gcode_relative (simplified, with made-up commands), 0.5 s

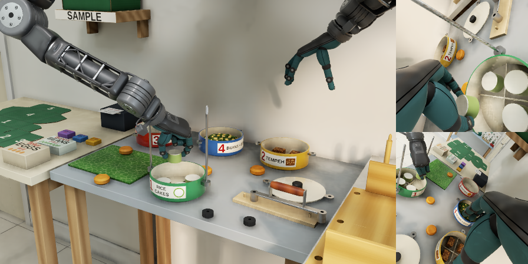R 299 -259 1041, 0 0 -100, 0 100 0, 96, tips 15 -12 123, 21 106 124, 4 106 125, -13 107 122. L 81 29 853, 28 30 -91, -73 69 0, 20, tips 15 -22 124, 15 -71 125, 7 -43 69, -10 -41 61. Base. Camera -814 -603 1294, 80 50 -33, 53 -85 0

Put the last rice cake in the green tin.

T2 G91 G1 X0.0 Y0.5 Z-10.5 A0.0 B0.0 C0.0 S5.4
